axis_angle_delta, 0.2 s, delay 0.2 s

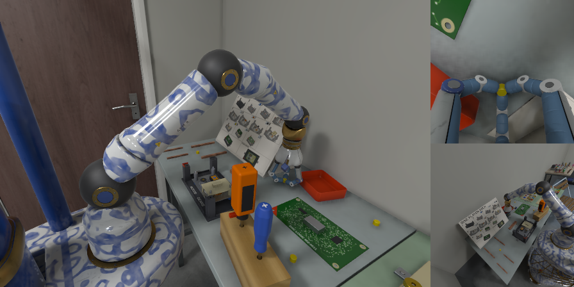R 603 -94 2, 3 4 -100, 7 100 4, 10, tips 0 -14 132, 11 6 132, -10 6 132. Base. Camera 15 -443 437, 56 73 -40, 79 -61 0

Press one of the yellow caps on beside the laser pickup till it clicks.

position: -0.2 0.1 6.9; rotation: -0.10 -0.99 -0.04 0.1; gripper: 0.0; thumb: 0.0 0.4 -0.3; index: -0.6 -0.3 -0.4; middle: 0.6 -0.3 -0.4
base: 0.0 0.0 0.0
